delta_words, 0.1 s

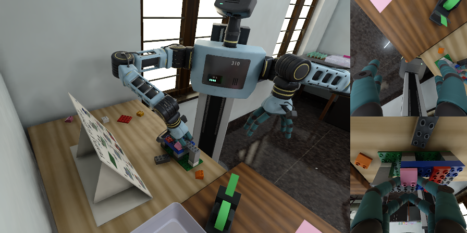R 76 529 656, 36 88 31, -63 -1 78, 25, tips 19 -20 130, 19 21 130, -19 5 125, -19 -5 125. L 343 372 545, 0 100 1, -100 0 0, 112, tips 19 66 131, 19 -66 131, -19 -66 131, -19 66 131. Base. Camera 624, 4 53 85, 100 -8 0

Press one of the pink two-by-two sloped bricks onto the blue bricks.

R down 4 close 15t500525489i500461476m500481488r500519488 L right 0 tipaway 0 B500500500
